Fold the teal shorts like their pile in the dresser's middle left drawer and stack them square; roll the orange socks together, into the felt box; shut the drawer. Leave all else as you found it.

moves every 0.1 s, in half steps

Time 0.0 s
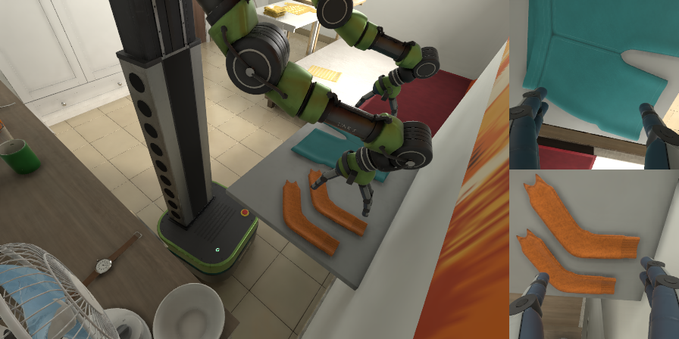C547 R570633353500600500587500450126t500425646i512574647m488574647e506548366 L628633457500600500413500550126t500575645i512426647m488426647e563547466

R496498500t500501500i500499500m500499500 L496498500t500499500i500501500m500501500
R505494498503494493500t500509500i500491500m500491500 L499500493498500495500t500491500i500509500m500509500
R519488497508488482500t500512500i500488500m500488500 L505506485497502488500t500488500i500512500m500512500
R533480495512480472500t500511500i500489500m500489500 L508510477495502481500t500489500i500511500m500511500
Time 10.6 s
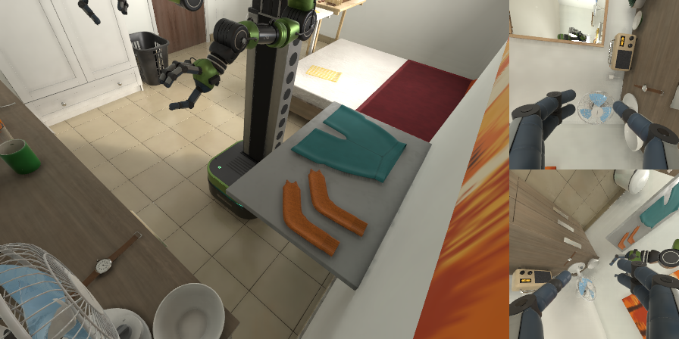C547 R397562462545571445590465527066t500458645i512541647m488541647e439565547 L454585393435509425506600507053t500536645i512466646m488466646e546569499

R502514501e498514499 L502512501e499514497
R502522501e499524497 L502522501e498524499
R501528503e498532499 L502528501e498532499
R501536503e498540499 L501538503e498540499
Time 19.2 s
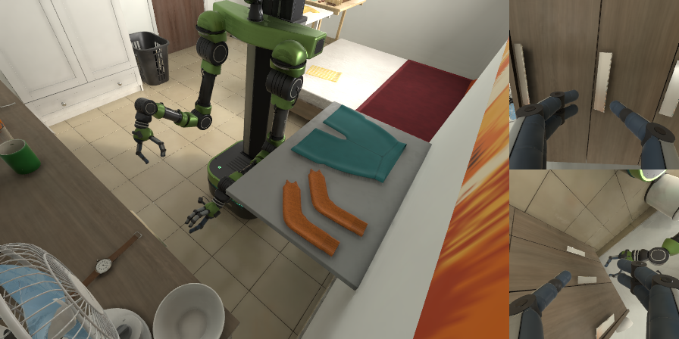C547 R397712462545571445590465527066t500458645i512541647m488541647e438715547 L450739387435502424501600501044t500531645i512470647m488470647e542720495

L448554425479498517500t500498500i500501500m500501500
L448554425479498517500t500492498i500507499m500507499
L447556422479498517500t500498500i500502500m500502500
L448552425482500516500t500492499i500506499m500506499
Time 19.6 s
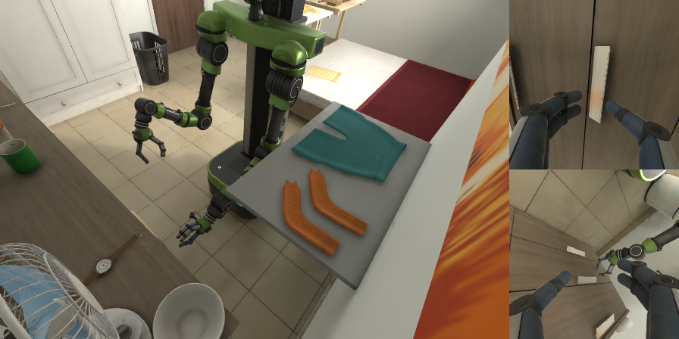C547 R397712462545571445590465527066t500458645i512541647m488541647e438715547 L440749373436485424490599488034t500526645i512475646m488475646e532718483

L454538434486500511500t500502501i500499500m500499500
L463520445
L466508453
L469502456
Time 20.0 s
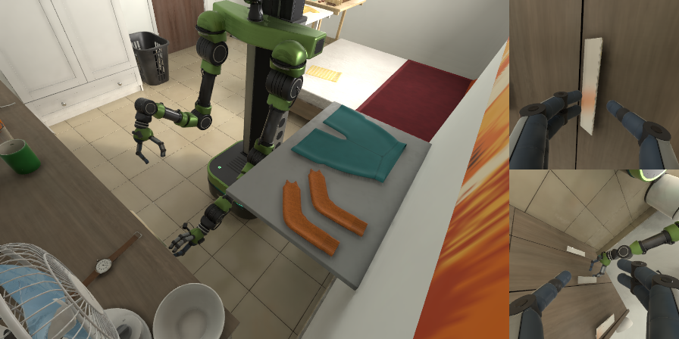C547 R397712462545571445590465527066t500458645i512541647m488541647e438715547 L434752363437479425486598484035t500527645i512474646m488474646e523715471

L474496465
L481492474
L485486480
L487486484
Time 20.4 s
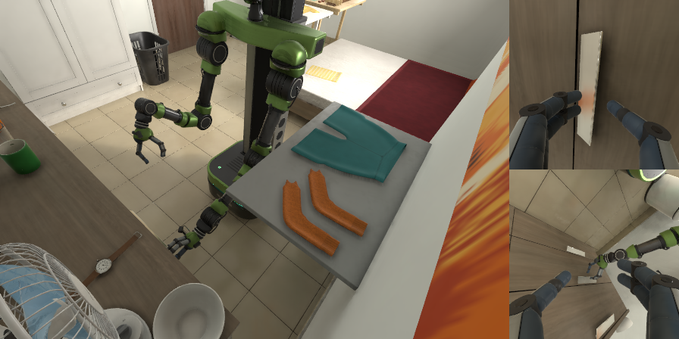C547 R397712462545571445590465527066t500458645i512541647m488541647e438715547 L431751359437479425487598484036t500527645i512474646m488474646e518712466

L487482484
L487484485
L487484485
L487486485
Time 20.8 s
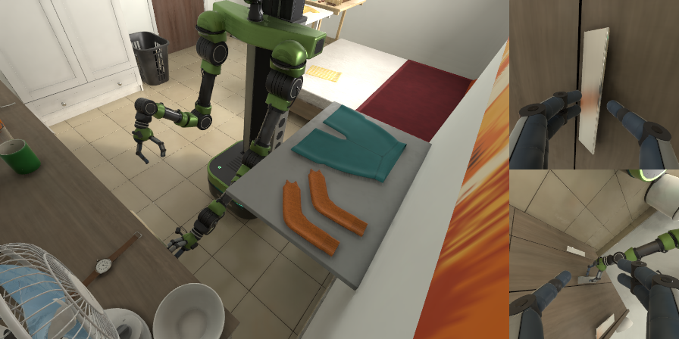C547 R397712462545571445590465527066t500458645i512541647m488541647e438715547 L428749356437479425487598484036t500527645i512474646m488474646e517711463

L491488490
hold
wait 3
L500498500
hold
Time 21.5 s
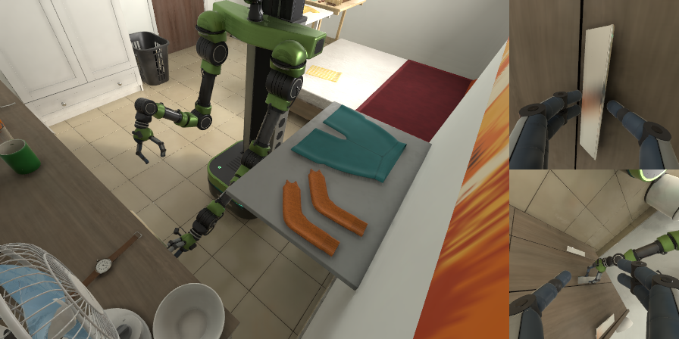C547 R397712462545571445590465527066t500458645i512541647m488541647e438715547 L428748355437479425487598484036t500527645i512474646m488474646e516710462

L498498499
hold
hold
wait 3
L502496501
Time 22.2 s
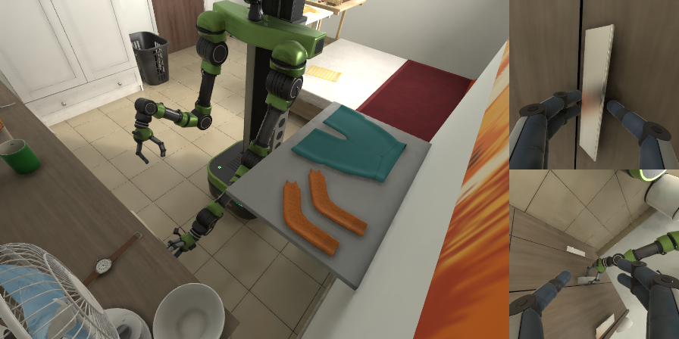C547 R397712462545571445590465527066t500458645i512541647m488541647e439715547 L427748355437479425487598484036t500527645i512474646m488474646e515710462

L500494500
hold
L502494501
hold
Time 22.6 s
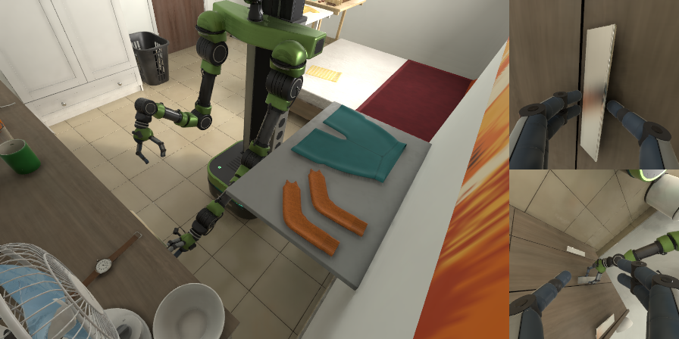C547 R397712462545571445590465527066t500458645i512541647m488541647e439715547 L427747355437479425487598484036t500527645i512474646m488474646e515710462

L500496500
hold
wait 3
L500496500
L497496497
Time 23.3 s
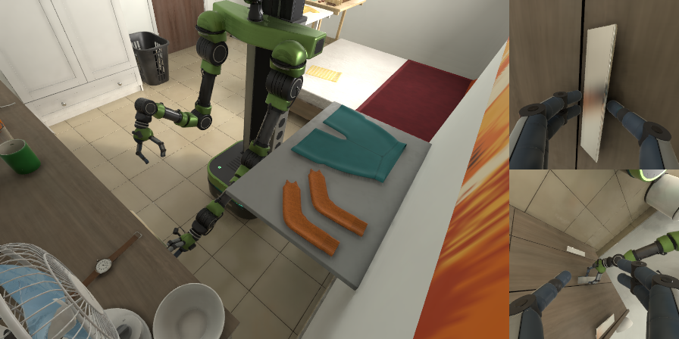C547 R397712462545571445590465527066t500458645i512541647m488541647e439715547 L427747355437479425487598484036t500527645i512474646m488474646e515710462

L495494496
L494494493
hold
Lt500501501
L496492494499500502500
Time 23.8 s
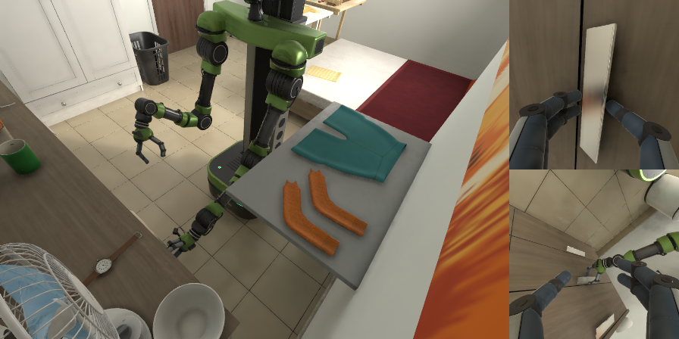C547 R397712462545571445590465527066t500458645i512541647m488541647e439715547 L427747354437480425487598485034t500526645i512474646m488474646e515709461

Lt500502501
hold
Lt500503502
Lt500497501i500504501m500504501
hold
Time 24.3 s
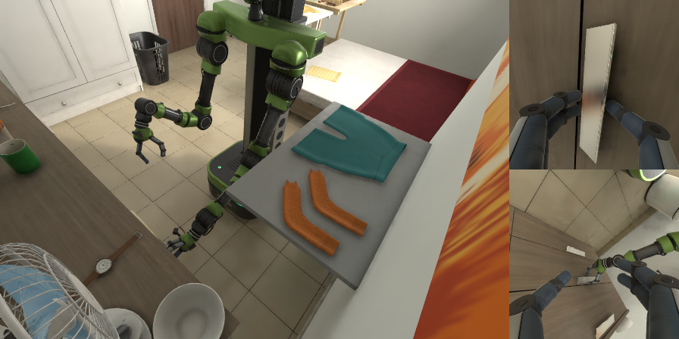C547 R397712462545571445590465527066t500458645i512541647m488541647e439715547 L427748354437481425487598485033t500525645i512475646m488475646e515710461

Lt500496500i500504500m500504500
Lt500495500i500506500m500506500
Li500506500m500506500
Lt500496501
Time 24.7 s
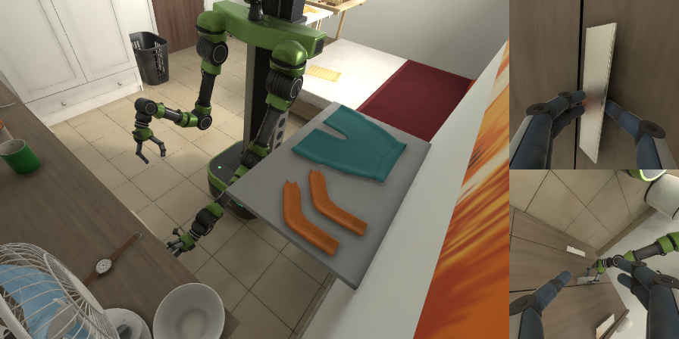C547 R397712462545571445590465527066t500458645i512541647m488541647e438715547 L427747354437480425487598485022t500520645i512481647m488481647e515709461

Lt500497501i500506500m500506500
Lt500496501i500506500m500506500
Lt500496501i500501500m500501500
Lt500497499i500503499m500503499
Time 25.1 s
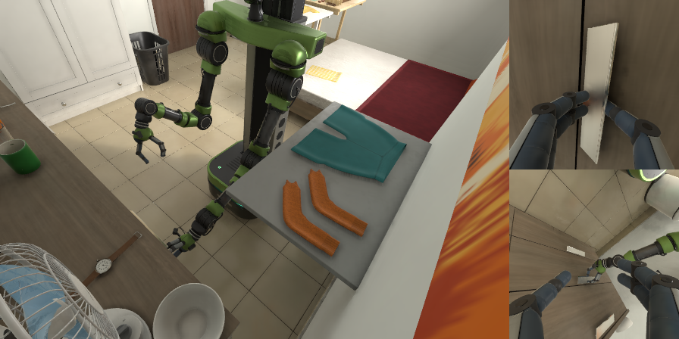C547 R397712462545571445590465527066t500458645i512541647m488541647e438715547 L427747354437480425487598485015t500516646i512485647m488485647e515709461

Lt500495498i500505498m500505498
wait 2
Lt500495498i500506498m500506498
hold
Lt500493497i500507498m500507498
hold
Lt500491496i500508497m500508497
L496496498
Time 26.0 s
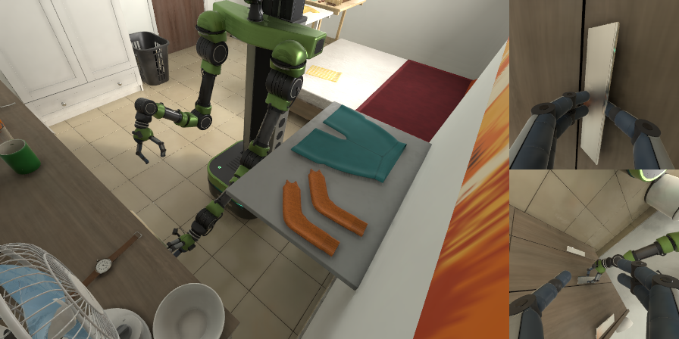C547 R397712462545571445590465527066t500458645i512541647m488541647e438715547 L427747354437479425486598484013t500515645i512485646m488485646e515709461

L498496499t500490496i500509497m500509497
L499496502
L503496503t500488495i500510496m500510496
L504496506
L505496509t500486494i500511496m500511496
L509498510
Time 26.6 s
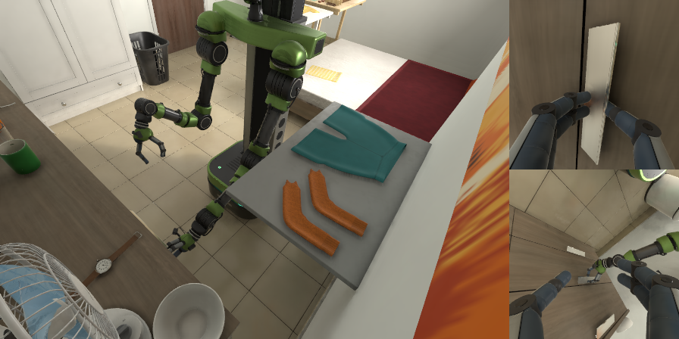C547 R397713462545571445590465527066t500458645i512541647m488541647e438715547 L427747354437478425486598483011t500516645i512487645m488487645e515710461

L510498513
L513498516t500483493i500511496m500511496
L515498520
L518498523t500481492i500511496m500511496
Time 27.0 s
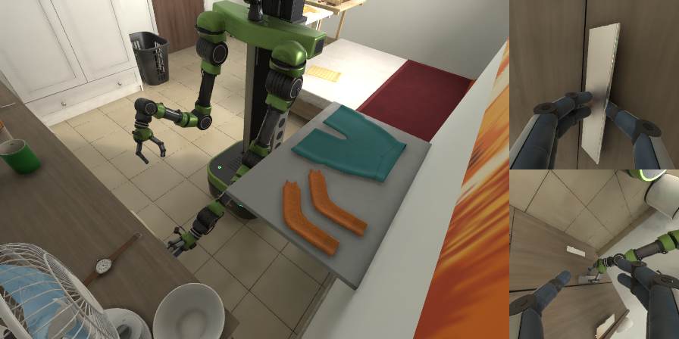C547 R397713462545571445590465527066t500458645i512541647m488541647e439715547 L428747356437478425486598483010t500516645i512489645m488489645e517711463

L521498527
L523498527t500480490i500512495m500512495
L526498531
L528498532t500478490i500513495m500513495
